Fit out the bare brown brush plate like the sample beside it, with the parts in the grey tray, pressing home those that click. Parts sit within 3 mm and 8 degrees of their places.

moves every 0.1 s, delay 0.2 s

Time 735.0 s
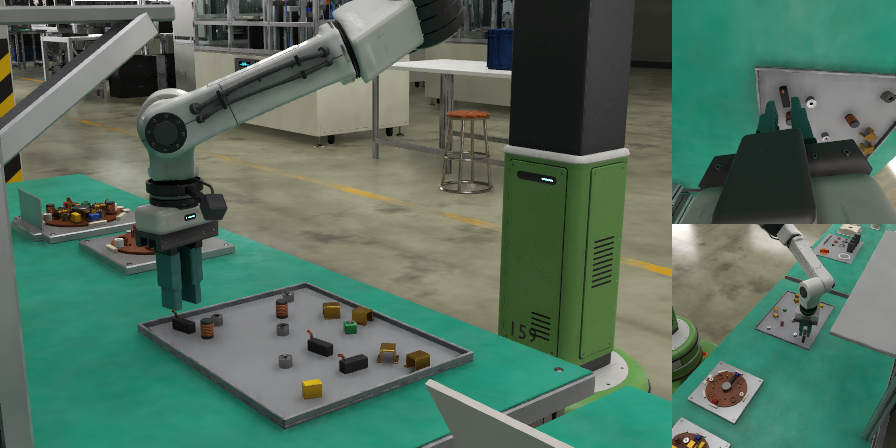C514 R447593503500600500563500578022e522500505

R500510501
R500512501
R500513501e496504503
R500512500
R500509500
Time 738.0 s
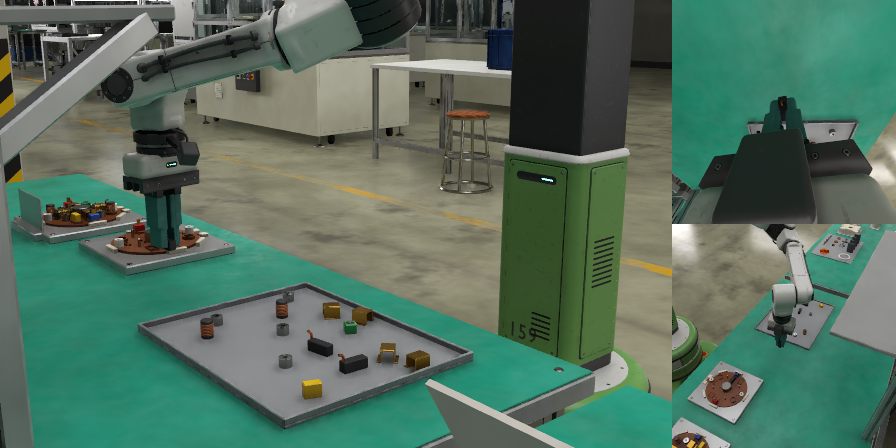C514 R436583541500600500569500572011e507500508

R483499552500504500500
R483500552500504500500
R483500552500504501500
R484500552500504501500
R484500552500503500500e465504530
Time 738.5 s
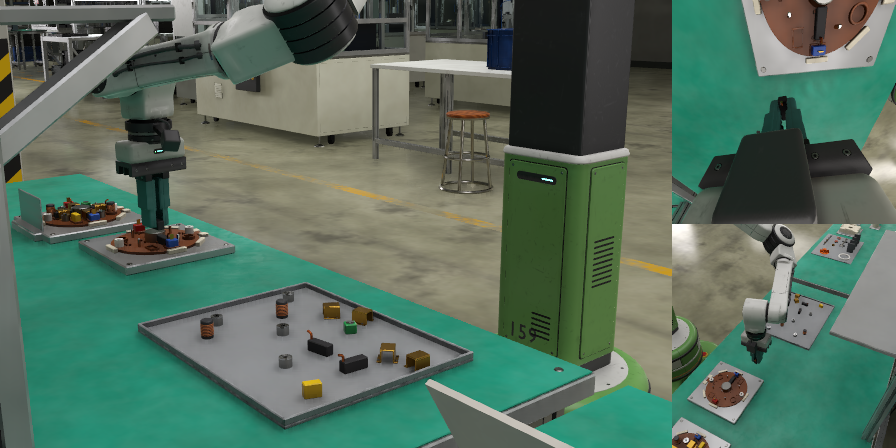C514 R426583569500600500574500567011e488505518

R484501552501503500500
R484502551500504501500
R486508544500503501500
R489513535500502500500
R494515520
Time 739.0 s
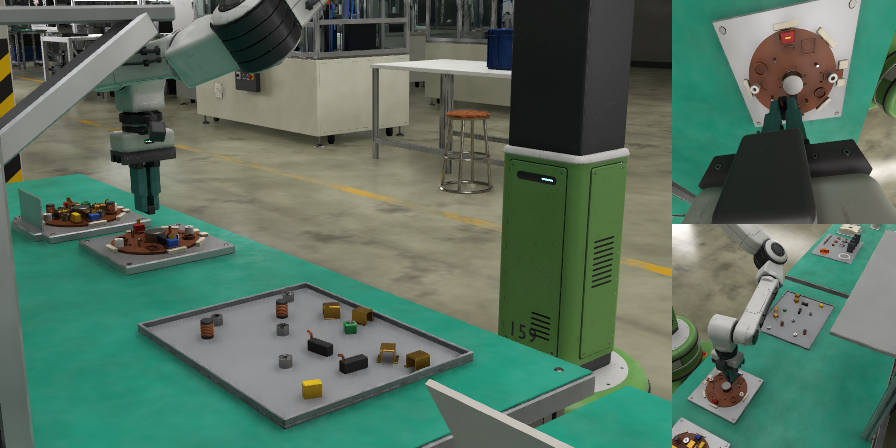C514 R417584598500600500579500562011e470508536

R497513507501501501500
R499508501
R500503499500500500500
hold
R500499500
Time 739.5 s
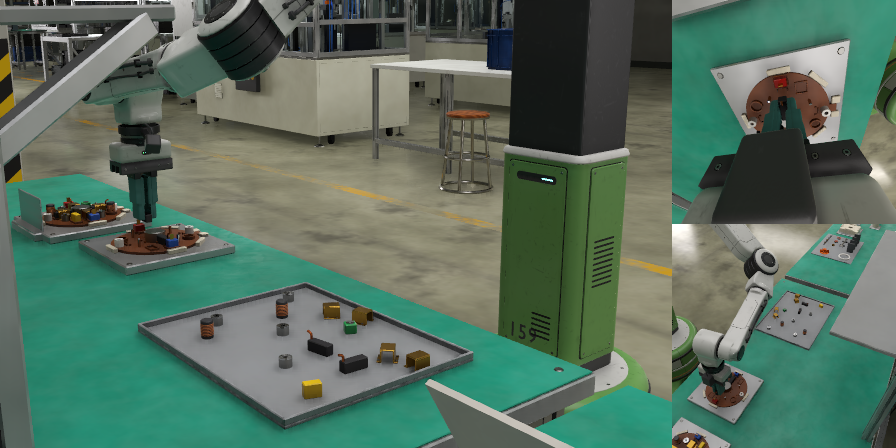C514 R414590608499600500580500560011e466511546

hold
R500502500
R500504500
R500505500
R500505500
R501506500e498499501
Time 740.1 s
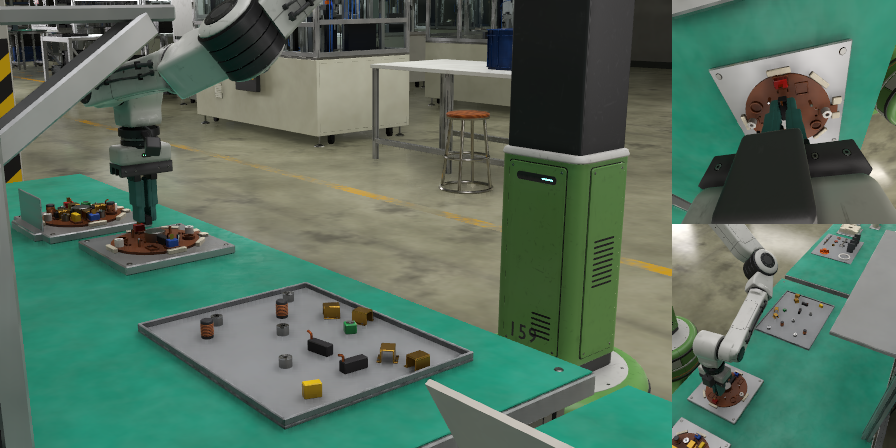C514 R414592608500600500580500560011e466512546

R501506500e498499501
R500505500
R500505500500501500500
R500505500
R500505500
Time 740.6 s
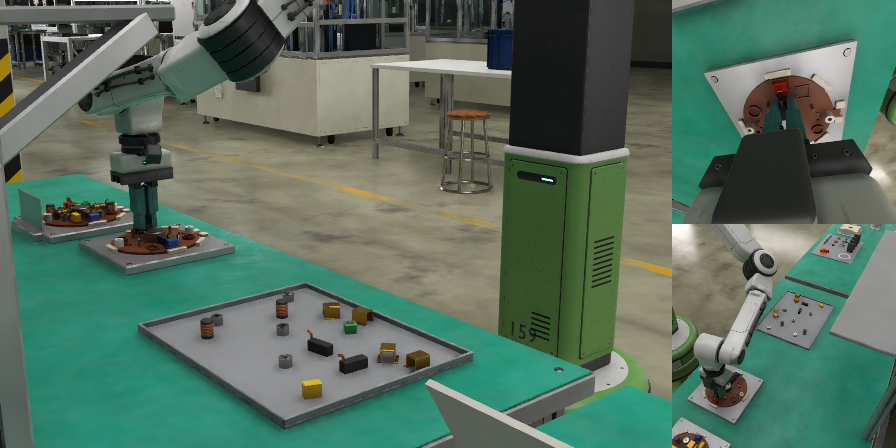C514 R414595607500600500580500560011e465512547

R500505500
hold
R501501501
hold
hold
R500501501500500500510
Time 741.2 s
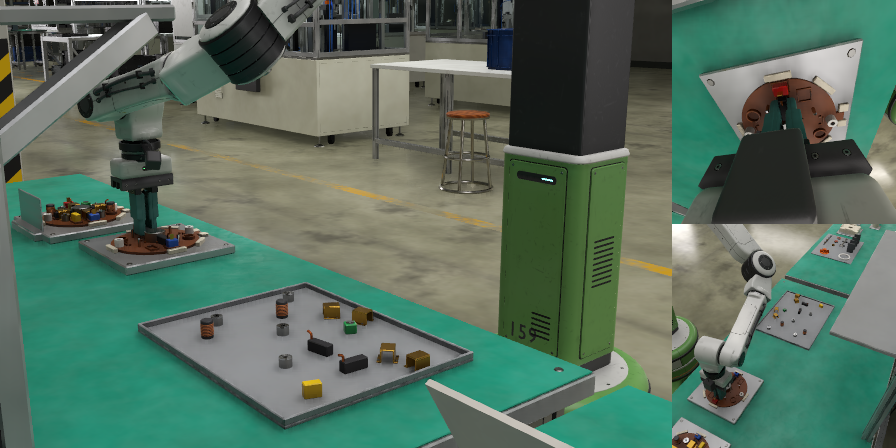C514 R414597607500600500580500559011e466513548

R500500501500500500504
hold
hold
hold
hold
hold
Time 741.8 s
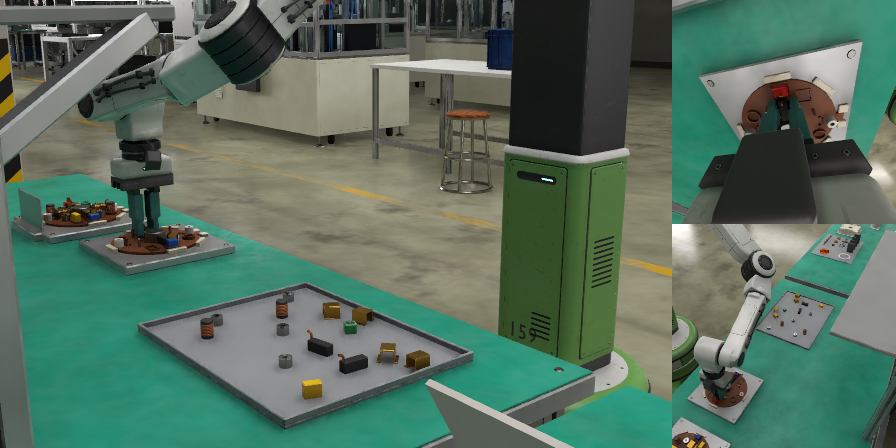C514 R414597608500600499580501559015e465513548

hold
R501490500
R502480498500499500500
R507472488500496500500
R514470477500492500507
R522477465500489500500e526495463
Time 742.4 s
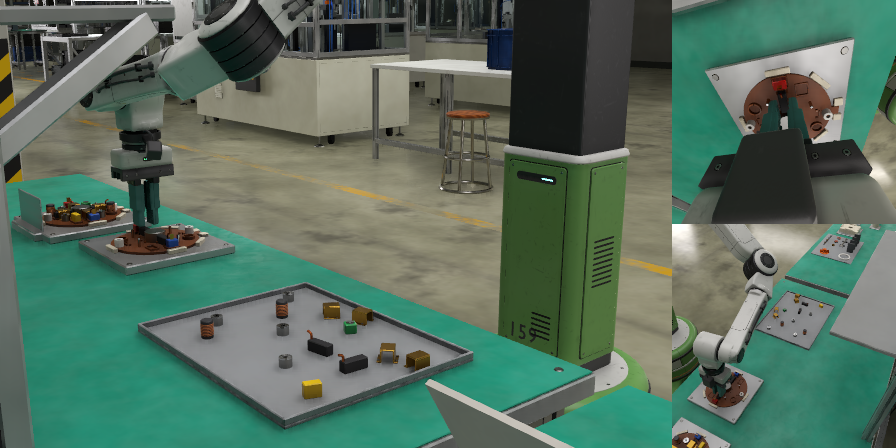C514 R415591607500600500580501560015e466512546

R528488457500487500500e535498461
R530495453500485499500e542500463
R530499453500485499500e545500467
R530500453500485499500e547499470
R530500453500485499500e548497473
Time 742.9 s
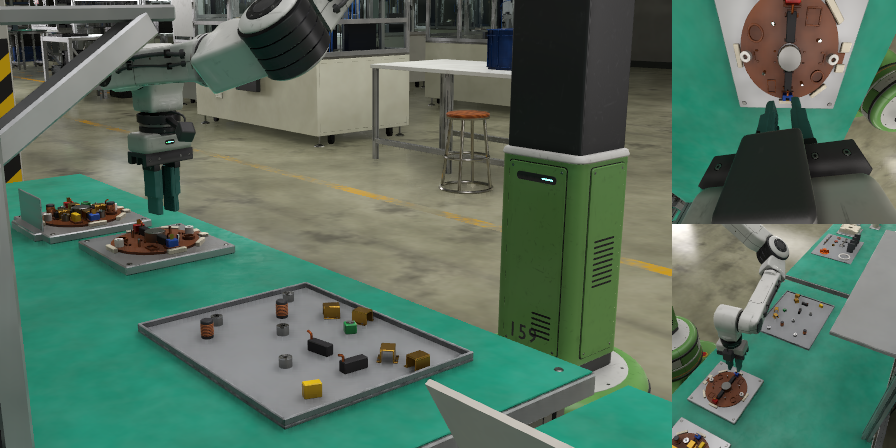C514 R428583586499600500563501577022e481510527

R530500453500485500500e548495476
R530500453500485500500
R531500453500485499500
R531500453500485499500
R530500454500485500500
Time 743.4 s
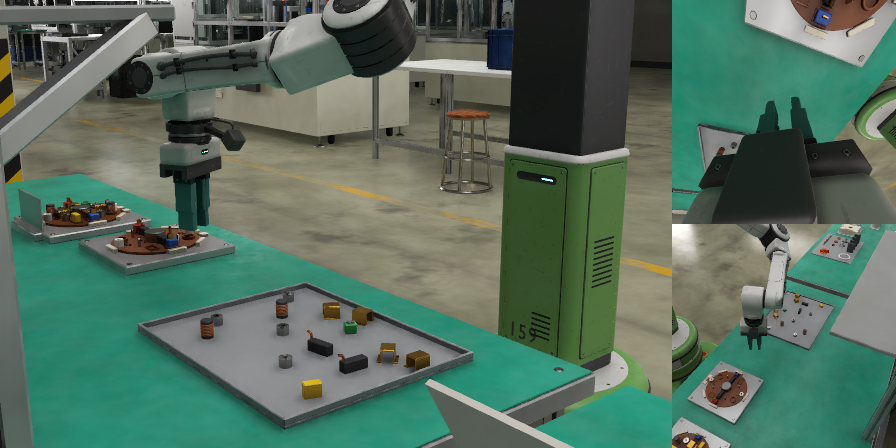C514 R444583560499600500539500592022e508508513

R529500453500485500500
R529500453500485499500e543487494
R530500453500485499500e541486496
R530499453500485500500e540488499
R530499453499485500500
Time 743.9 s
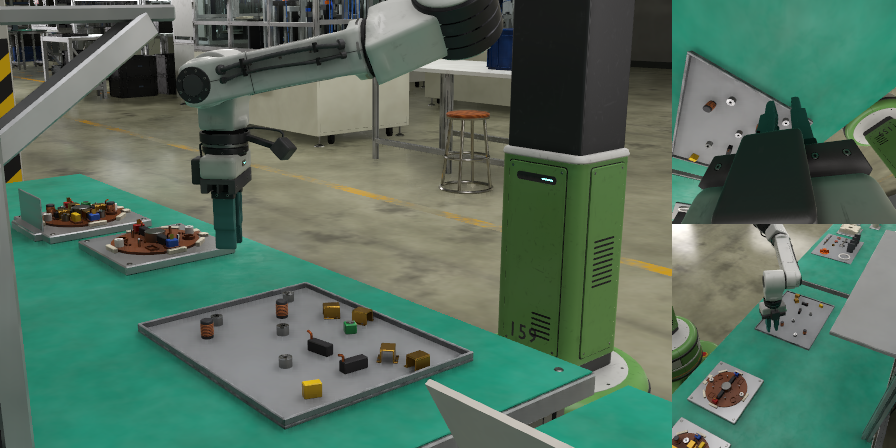C514 R461583534500600500511500599022e534503508

R530500453500485500500
R530500453500485500500
R530500453500485500500
R530500453500485500500
R530500453499485499500e519492504
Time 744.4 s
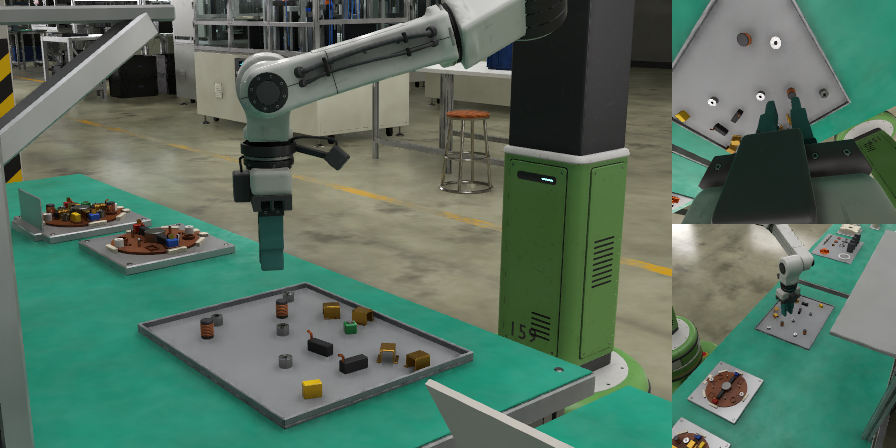C514 R478583508500600500483500598022e555497509

R530500453499485499500e515492503
R529502453500485500500e512496504
R529506454500486500500e508499504
R526513460500488500500e502504503
R521519468500490500500e497508503
